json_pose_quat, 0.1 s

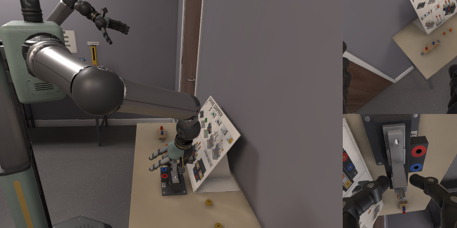R 443 -403 121, 7 43 -90, -94 34 9, 25, tips 0 -22 144, 23 91 138, 0 20 146, -23 92 138. L 449 307 528, 61 -55 -57, -79 -48 -38, 126, tips 0 76 145, 23 -74 147, 0 -74 147, -23 -74 147. Camera 76 -1025 657, 44 80 -41, 88 -47 3
{"right": {"position": [0.443, -0.403, 0.121], "rotation": [0.154, -0.553, 0.803, 0.161], "gripper": 0.025, "thumb": [0.000, -0.022, 0.144], "index": [0.023, 0.091, 0.138], "middle": [0.000, 0.020, 0.146], "ring": [-0.023, 0.092, 0.138]}, "left": {"position": [0.449, 0.307, 0.528], "rotation": [0.061, 0.727, -0.505, 0.462], "gripper": 0.126, "thumb": [0.000, 0.076, 0.145], "index": [0.023, -0.074, 0.147], "middle": [0.000, -0.074, 0.147], "ring": [-0.023, -0.074, 0.147]}}

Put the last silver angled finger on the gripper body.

{"right": {"position": [0.443, -0.403, 0.127], "gripper": 0.026, "thumb": [0.000, -0.023, 0.145], "index": [0.023, 0.101, 0.131], "middle": [0.000, 0.021, 0.146], "ring": [-0.023, 0.101, 0.130]}, "left": {"rotation": [0.061, 0.726, -0.505, 0.463]}}
